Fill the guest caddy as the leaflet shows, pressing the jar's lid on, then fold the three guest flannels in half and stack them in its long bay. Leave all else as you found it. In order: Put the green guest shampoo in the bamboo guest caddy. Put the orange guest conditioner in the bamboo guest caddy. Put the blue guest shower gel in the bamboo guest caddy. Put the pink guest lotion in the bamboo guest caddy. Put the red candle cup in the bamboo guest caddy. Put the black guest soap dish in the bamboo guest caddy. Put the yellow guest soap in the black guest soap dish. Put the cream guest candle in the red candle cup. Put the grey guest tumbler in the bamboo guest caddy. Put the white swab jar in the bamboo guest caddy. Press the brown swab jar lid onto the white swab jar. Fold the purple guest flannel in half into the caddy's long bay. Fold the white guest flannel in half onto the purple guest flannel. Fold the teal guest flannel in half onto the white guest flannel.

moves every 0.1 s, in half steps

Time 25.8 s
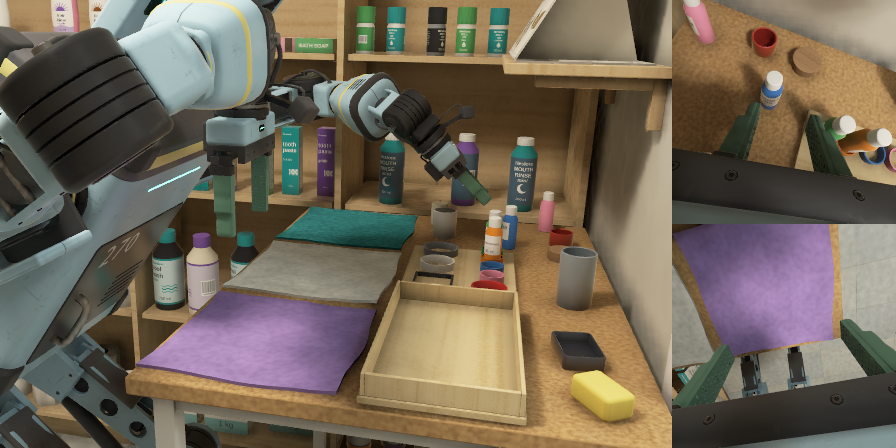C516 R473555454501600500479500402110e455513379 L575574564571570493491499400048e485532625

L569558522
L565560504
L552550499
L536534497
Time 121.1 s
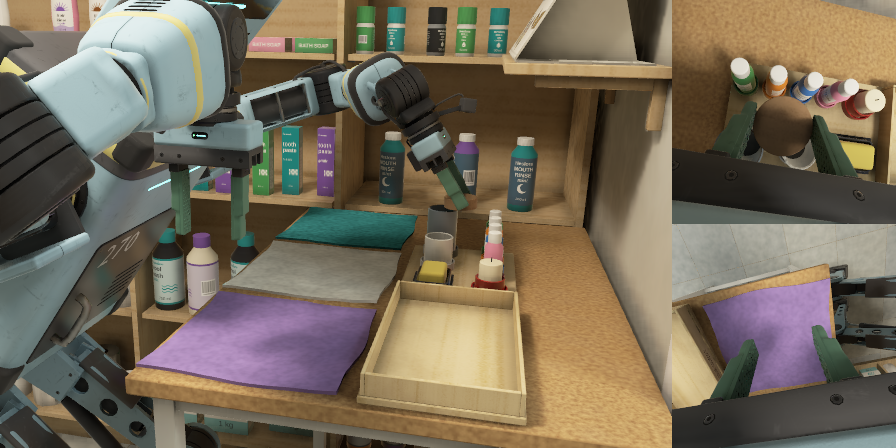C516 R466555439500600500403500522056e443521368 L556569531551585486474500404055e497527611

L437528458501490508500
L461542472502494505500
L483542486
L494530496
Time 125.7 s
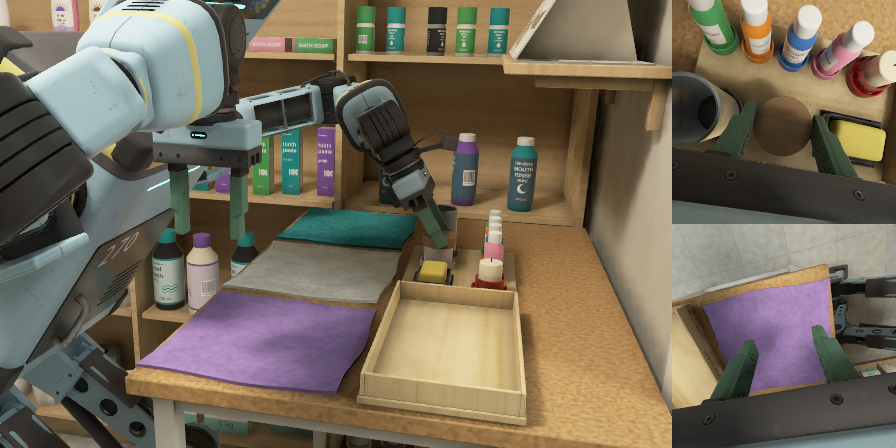C516 R466554439500600500403500522056e443521368 L549584526550586489478500402055e501531606

L503516501
L504516500
L504518500
L504520500
L504522500
hold
L504524500
L504526500
hold
L504528500
hold
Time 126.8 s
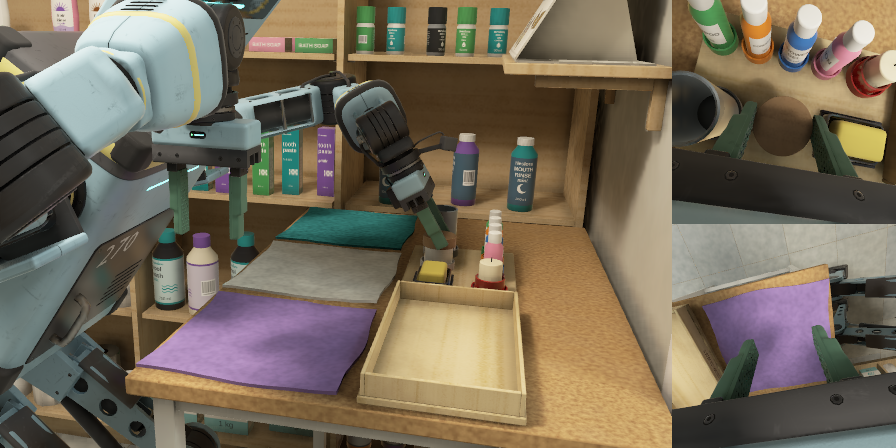C516 R466554439500600500403500522056e443521368 L549584526550586489478501402055e501532606

hold
L504522500
L503518501
L503512501
L501508502
L500502500
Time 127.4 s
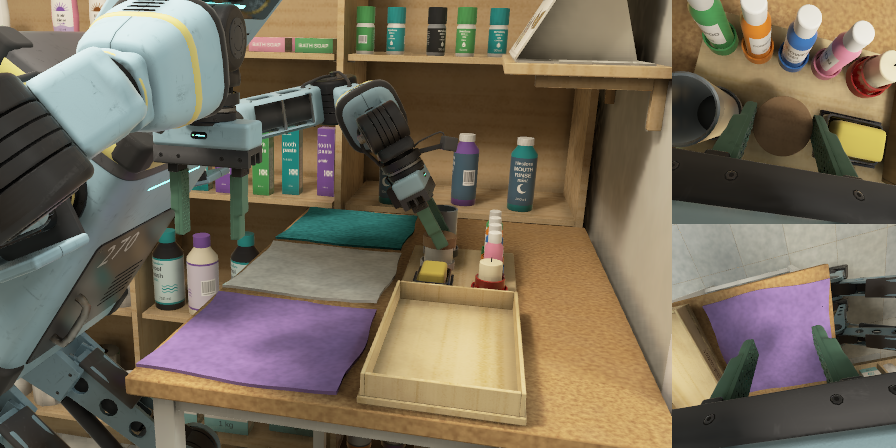C516 R466554439500600500403500522056e443521368 L549584526550586489478500402055e501532606

L498498501
L498496501
L500494500
L500494500
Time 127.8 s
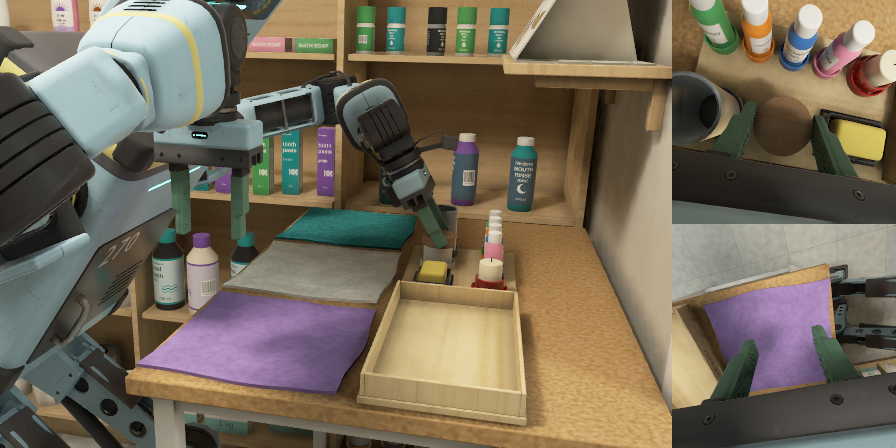C516 R466554439500600500403500522056e443521368 L549583526549587490478501402055e501531606

L500494500
hold
hold
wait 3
L500502500
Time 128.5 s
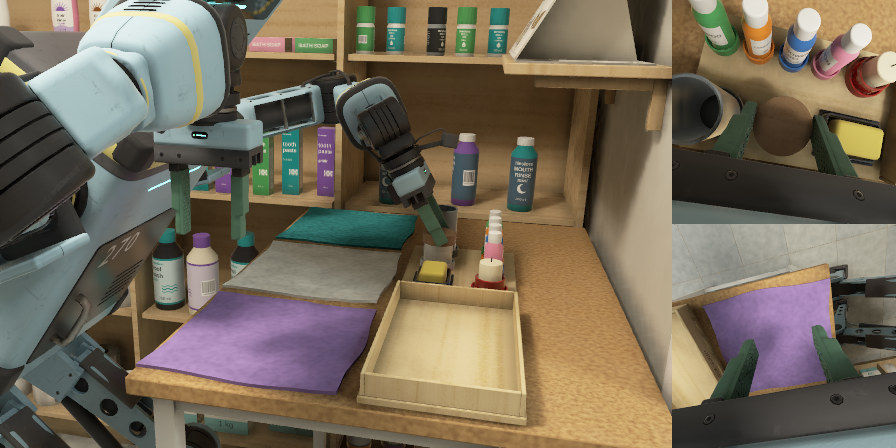C516 R466554439500600500403500522056e443521368 L549582526549586490478501402055e501531606

L500504500498500501500
L500506500
L500504500
L500504500
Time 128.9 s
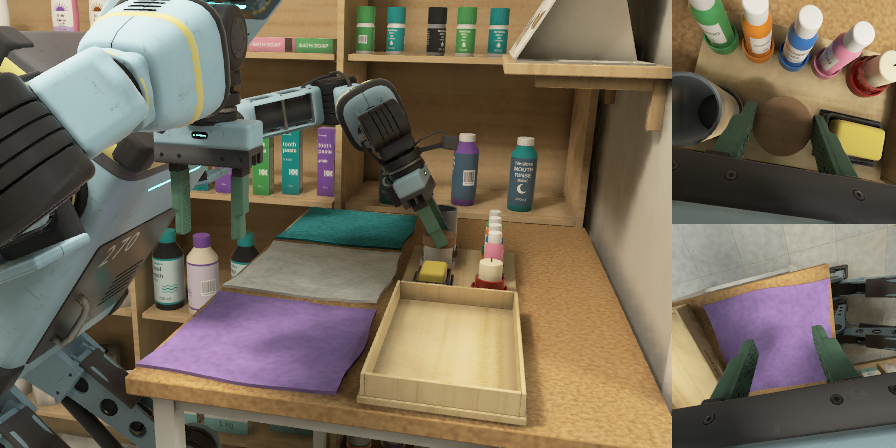C516 R466554439500600500403500522056e443521368 L549583526549587489478500402055e501532606

L500506500
L500506500
L500500500
hold
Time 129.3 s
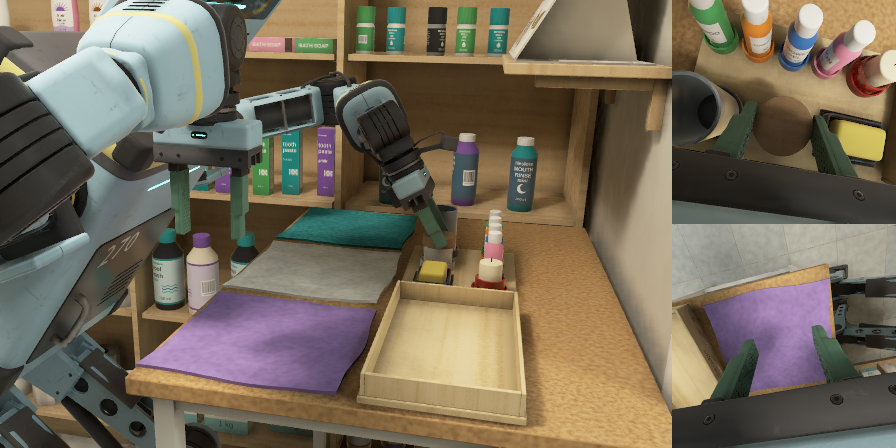C516 R466554439500600500403500522056e443521368 L549584526549586489478500402055e501532606

hold
hold
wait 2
L500500500500500500510
L500500500500500500507
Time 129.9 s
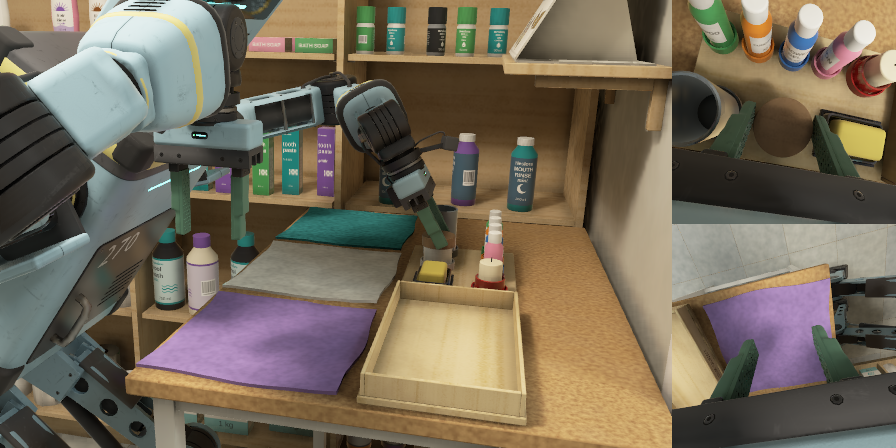C516 R466554439500600500403500522056e443521368 L549584526549587489478500402064e501532606

hold
hold
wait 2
R502506499 L496484502
R504516498 L492464501
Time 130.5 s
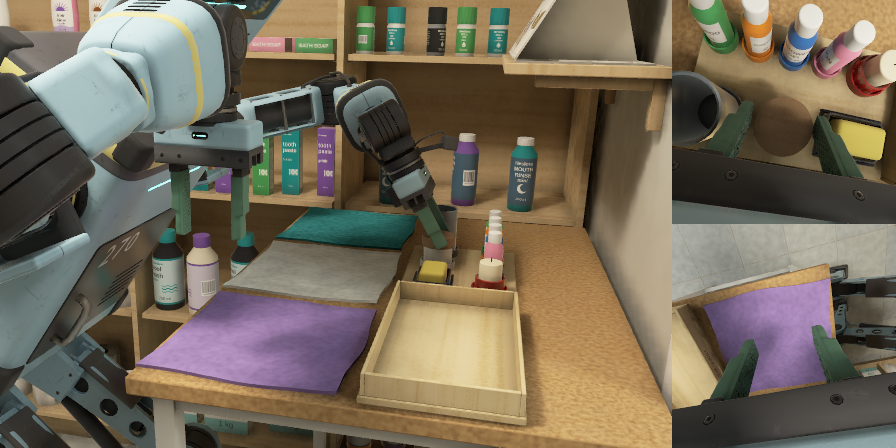C516 R466555439500600500403500522056e443521368 L549583526549587489478500402062e501532607

R505528496 L481442497
R506536495 L472432495501502502500
R506530495 L466444489503514503500
R505520496502500499500 L463470481505524506500
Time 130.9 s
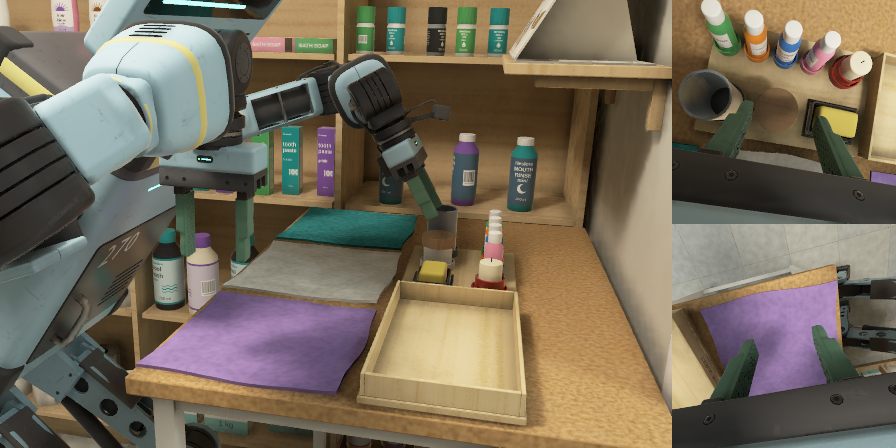C516 R468561438500600500403500522056e443525367 L543570525548587488474500403062e500526607

R505512498504500498500 L459490477506530508500e499486494
R505512498504500498500 L456496471506532508500e502488490
R503512497504500498500 L456500469506532508500e504490489
R503512497 L456502469506532508497
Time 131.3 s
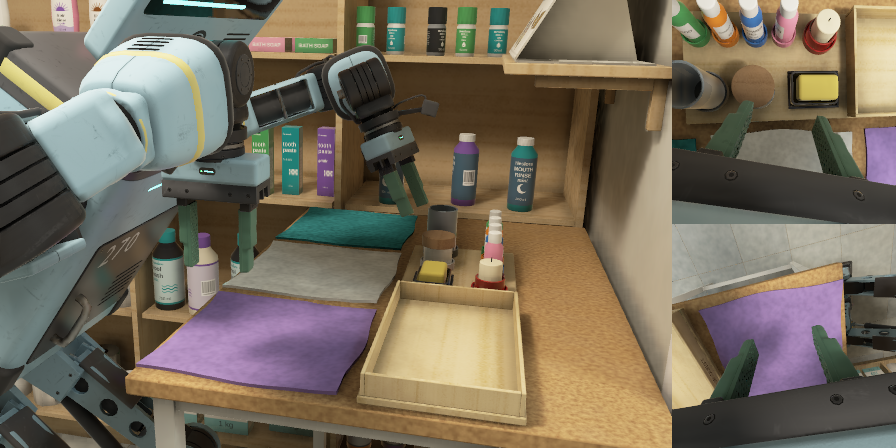C516 R469564437501600502403500522056e442528365 L534568519539590482453502412062e500524605

R504512498504500500500 L453502468506532508500
R504512498 L453504468506532508500
R505512498504500498500 L454504470506532508500
R504512498 L454502470506532508500
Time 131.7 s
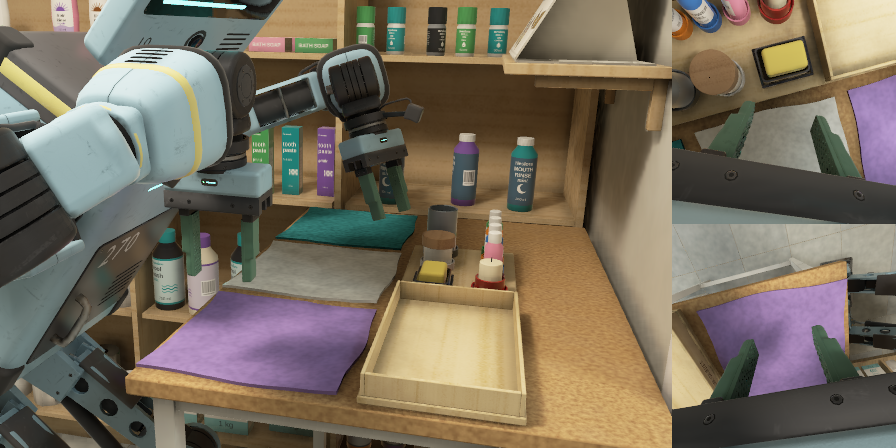C516 R470566437501600505403500522056e440530364 L524569512528593478433503426059e502523601

R503514497502500499500 L452502471506532508500
R505514496504500498500 L451502469506532508500
R505512498 L453502468506532508500
R504510498504500500500 L456504469505532506500
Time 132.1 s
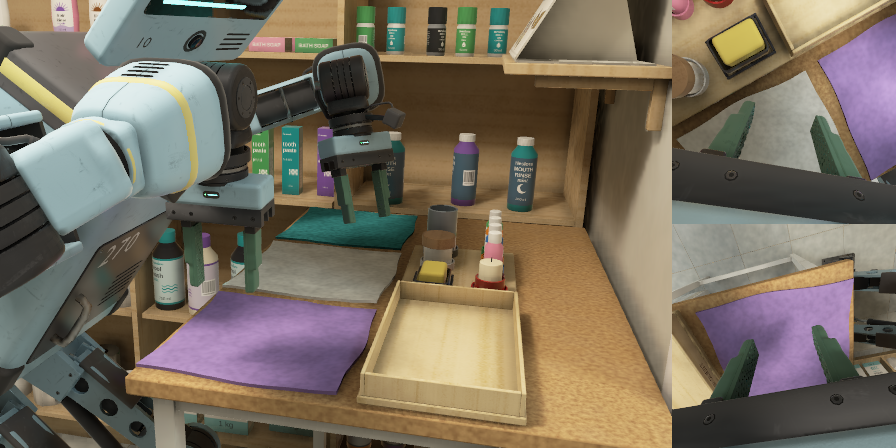C516 R470569436502600507403500522056e439532363 L514569506517596477417501444059e505523596

R504512498 L458508471507532506500e513494466
R504514498 L459510472509532505500e512490464
R504514498 L461512472508534503500
R504514498 L462512473507534501500
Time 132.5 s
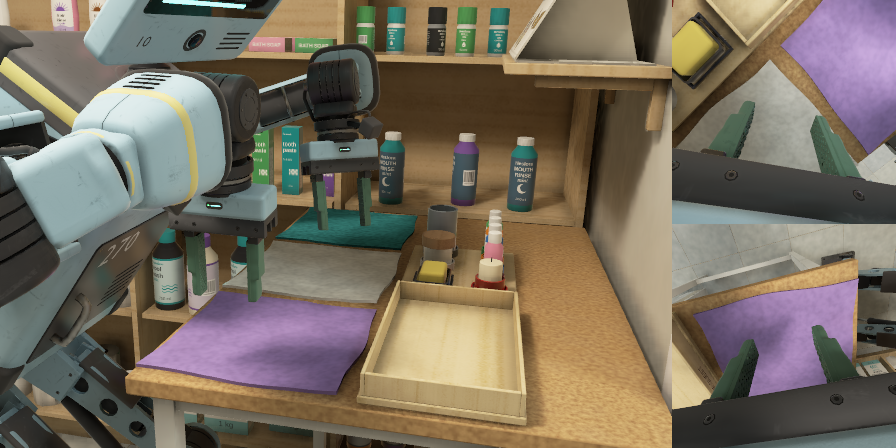C516 R471572436502600509403500522056e438534362 L505571500509597479406501466059e508522588

R504514498 L463514475507532501500
R504514498 L462516473509532500497
R504514498 L464516473509532500500
R504514498 L464516473507532501500
